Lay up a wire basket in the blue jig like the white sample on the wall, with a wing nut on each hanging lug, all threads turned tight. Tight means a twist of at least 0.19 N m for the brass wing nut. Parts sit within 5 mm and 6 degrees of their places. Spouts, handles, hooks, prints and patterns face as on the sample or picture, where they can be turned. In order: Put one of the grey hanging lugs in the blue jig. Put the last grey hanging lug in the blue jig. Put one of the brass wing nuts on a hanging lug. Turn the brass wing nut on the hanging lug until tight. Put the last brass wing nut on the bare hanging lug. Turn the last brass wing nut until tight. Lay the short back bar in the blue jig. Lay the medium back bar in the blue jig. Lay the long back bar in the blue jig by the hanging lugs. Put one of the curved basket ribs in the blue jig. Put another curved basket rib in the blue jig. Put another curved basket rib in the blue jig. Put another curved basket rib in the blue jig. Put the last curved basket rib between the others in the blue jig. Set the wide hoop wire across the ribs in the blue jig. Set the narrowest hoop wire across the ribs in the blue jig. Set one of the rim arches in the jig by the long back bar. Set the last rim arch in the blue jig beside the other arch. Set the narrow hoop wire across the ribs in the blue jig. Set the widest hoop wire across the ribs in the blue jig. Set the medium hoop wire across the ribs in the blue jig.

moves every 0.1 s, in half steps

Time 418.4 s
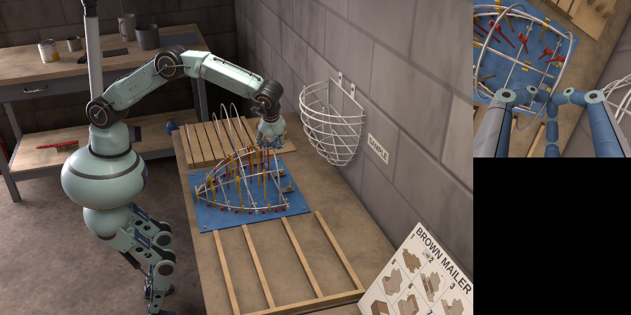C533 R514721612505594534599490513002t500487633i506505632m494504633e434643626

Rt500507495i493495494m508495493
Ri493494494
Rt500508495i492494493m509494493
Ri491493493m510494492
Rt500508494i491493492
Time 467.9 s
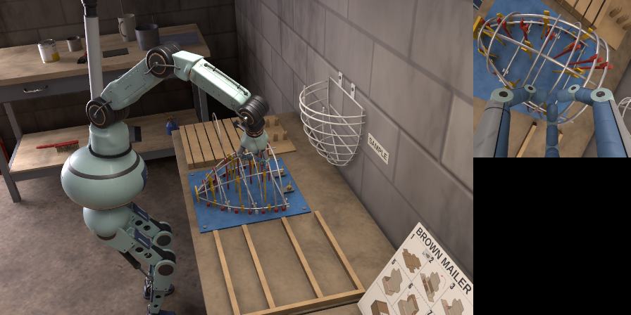C533 R496726602498593537598494521015t500484632i514508632m486508632e428639621

R484452546491466491500
R478464572489452488500
R473478586488442487500
R471486590487436489500
R471490593487434489500
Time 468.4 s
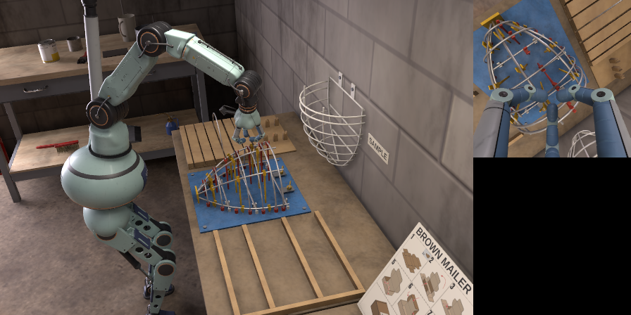C533 R489719623493597524574489567016t500484632i514508632m486508633e421625636

R471494593489436491500
R471494593491434494500
R472496592490434497500
R469500594490434497500
R469502594493434500500
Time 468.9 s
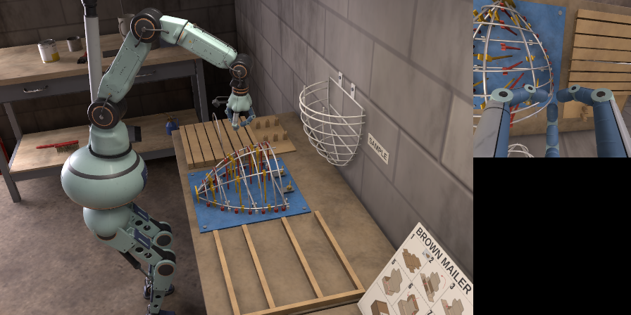C533 R481718648488599508520495598016t500484632i514508632m486508633e413617650

R469500594494432502500
R471502593494434505500
R470504591495434506500
R470506591496436508500
R470506591496436508500
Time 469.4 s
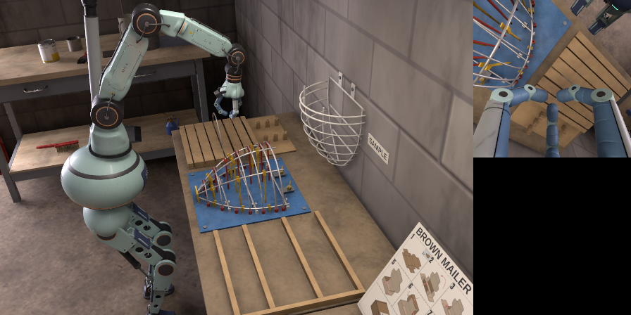C533 R474719670482598494464499593016t500484632i514508632m486508633e410616662

R471508593495434511500
R470508591496434515500
R471510590497436517500
R470512591498438518500
R468514589500438520500
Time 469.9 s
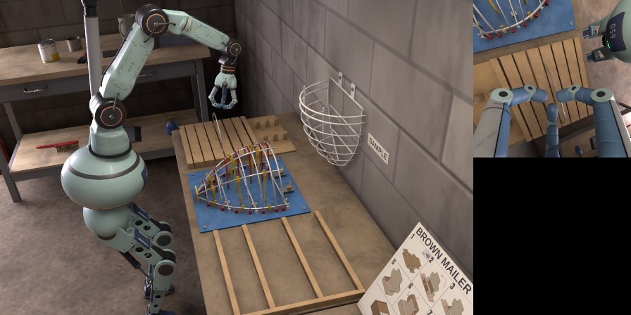C533 R466721695478595478417493555016t500484632i514508632m486508633e412619675

R470516591501438522500
R470518591500440524500
R470524588500440524500
R473530576501448522500
R479532560501460519500
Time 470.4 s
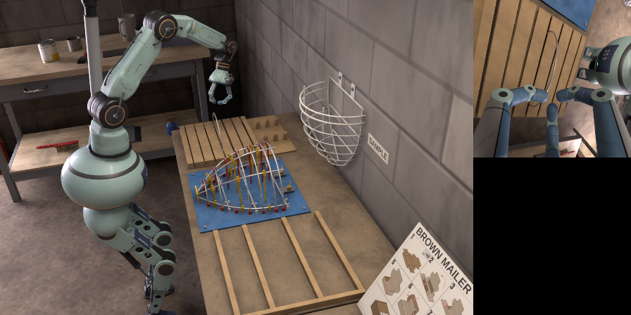C533 R458727718474590464404474503016t500484632i514508632m486508633e416630691

R487534534501478512500
R495536514501492504500
R500522503501498502500
hold
hold
hold
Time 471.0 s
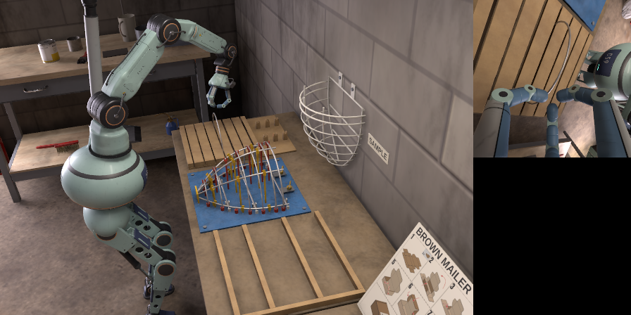C533 R456733723473588461406468492016t500484632i514508632m486508633e418635696

hold
R493514490502502496500
R485528483503502493500
R485530483
R490524490
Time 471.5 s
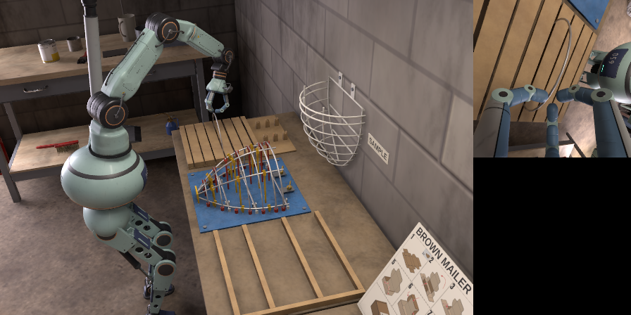C533 R454738720475589463405471493016t500484632i514508632m486508633e417633695

R495516494
hold
hold
hold
Rt500505500i496498500m504497500
hold
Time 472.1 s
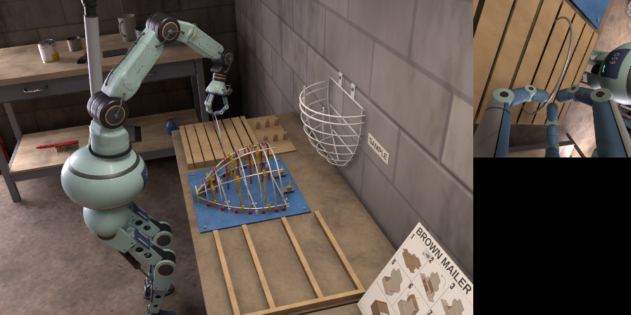C533 R453740719475589463405471493012t500487632i512507632m488507633e417633695

Rt500505500i496498500m504497500
Rt500504500i496498500m505497500
Rt500502500i496498500
Rt500499500i496497500m500500499
Ri496497500m499500499
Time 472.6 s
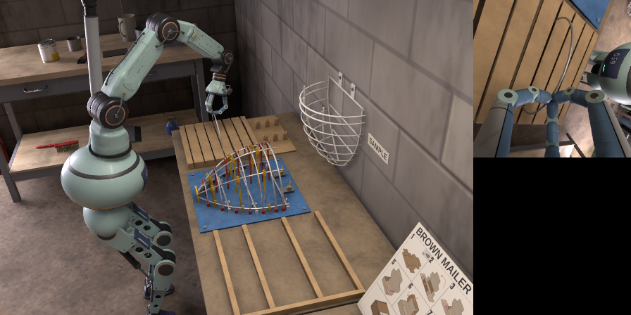C533 R453740719475589463405471493004t500489633i507505633m492505633e417633695

Rt500501499i499499499m501499499
Rt500505497i496497496m506496496
hold
Rt500504498i497497497m505497497
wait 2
R500482500
R500464500
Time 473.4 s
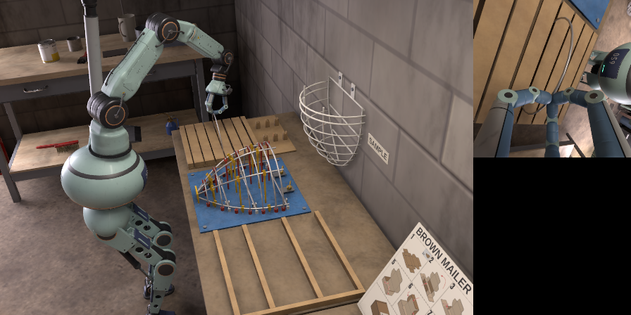C533 R453738719475589462405471493002t500490632i507505632m493504632e417633695

R500452497500502497500
R502448489499508496500
R505448466501522487500
R511446443501538477500
R512450425503550473500
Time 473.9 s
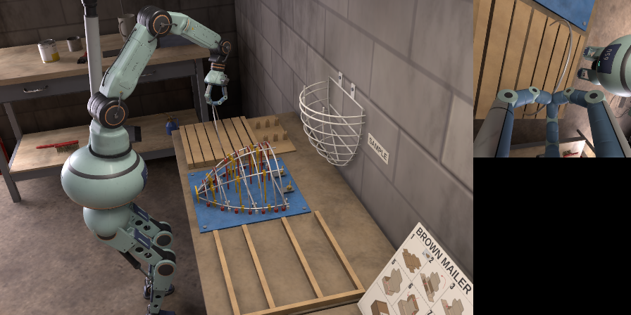C533 R454726715478591466402478504001t500490632i507505632m493504632e411623686

R513454416506558471500
R514458413506560471500
R515462415507560473500
R515466415508562474500
R516468412510562476500
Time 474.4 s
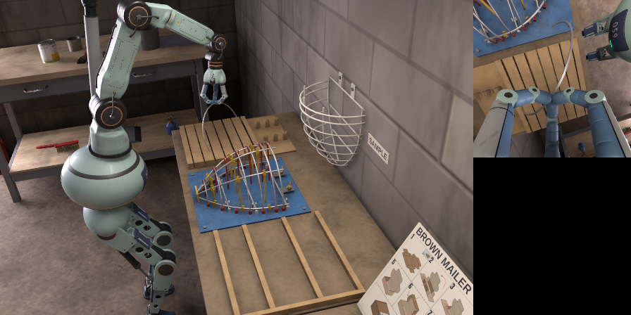C533 R459714690490598483421503561001t500490632i507505632m493504632e397610667

R514470411512564479500
R516472409514566482500
R516476409515566484500
R516478409517564485500
R514480411518564487500
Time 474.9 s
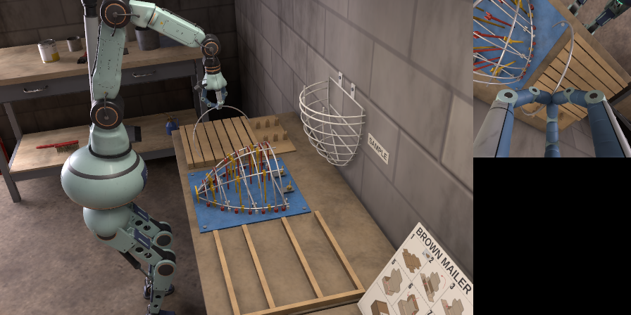C533 R463707666502600500471500596001t500490632i507505632m493504632e385604657

R514482411519566489500
R516484407521568492500
R516488407525566494500
R516492409525564497500
R515496408527564500500
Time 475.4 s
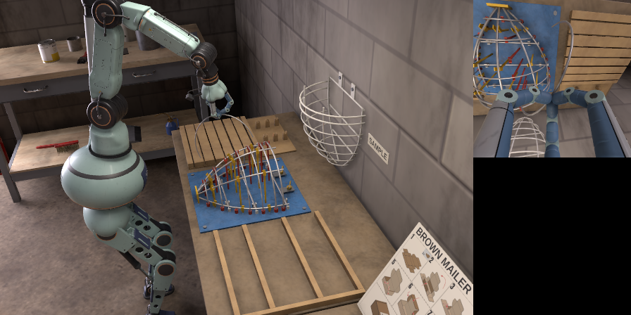C533 R467703641515597517532479592001t500490632i507505632m493504632e384604653

R515500408528564502500
R514506406530564503500
R513514409532562507500
R513522409533560508500
R514536411534558510500
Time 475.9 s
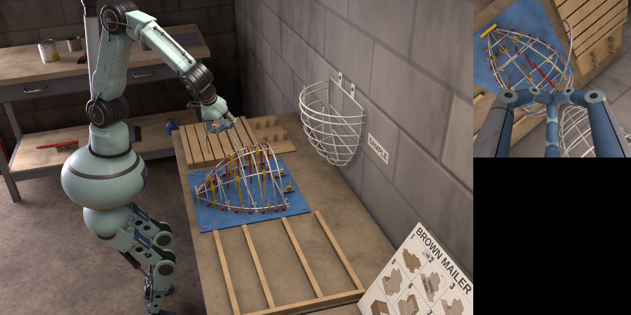C533 R471706617526590534578460548001t500490632i507505632m493504632e394608641

R513550419533552511500
R511570433527544510500
R507582448520534508500
R503578470512518503500t500504498i495497496m506496496
R501568487506508501500
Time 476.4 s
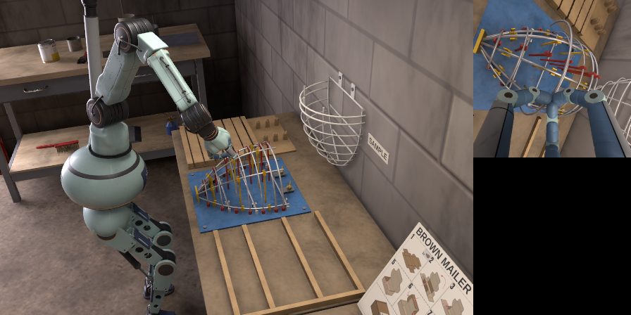C533 R474724601533584544591460508001t500490632i507505632m493504632e406618624

R500550497t500505497i494496495m507496495
R498532501
R498514501t500506496i492495493m509495493
hold
R500500500t500507495i491494492m510494492
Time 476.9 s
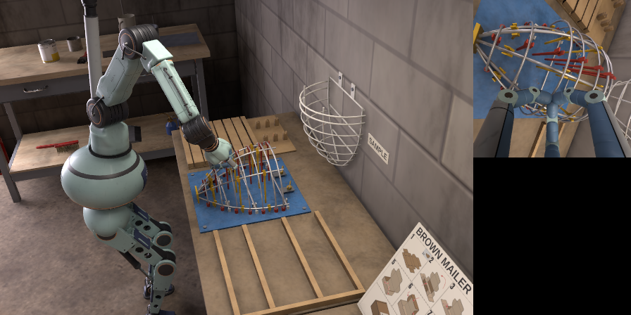C533 R473731600534583544591460506001t500490632i507505633m493504632e409621621

hold
hold
hold
R501506504499498506500
R503514508497498510500
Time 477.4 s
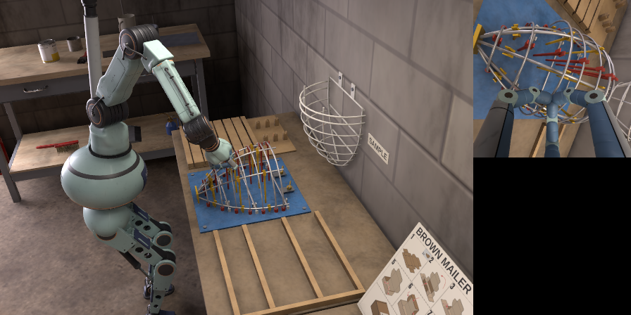C533 R473732601532584544592461507001t500490632i507505632m493504632e410622621

R502522506496498508500
R500526503
R499524498500500500500
R499518498
hold
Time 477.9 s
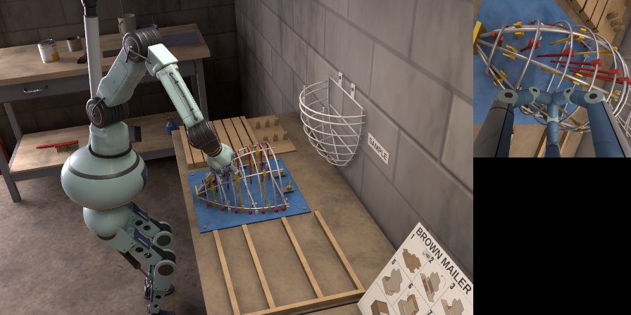C533 R473738601529586543593464508000t500491632i506505632m495505632e413624620

Rt500508495
R500500500i491493492m509493492
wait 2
Rt500505497i495496495m505496495
Rt500499499i501500498m498500498
Rt500495500i506502500m493502500
Rt500494501i506502501m493503501
Rt500495502
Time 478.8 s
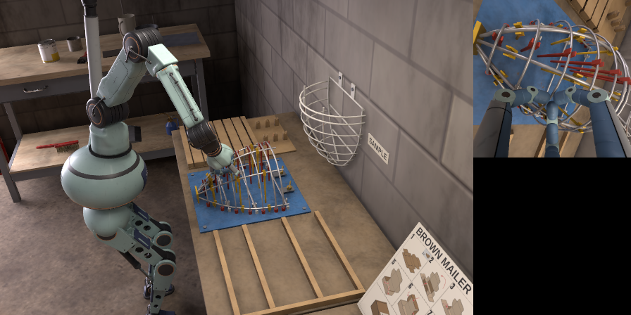C533 R473738601529586543593464508009t500487632i510506632m490506632e413624620

Rt500498501
hold
Rt500501500
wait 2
R495480494t500488500i511506500m490506500
R491458491t500482501i517510501m484509501
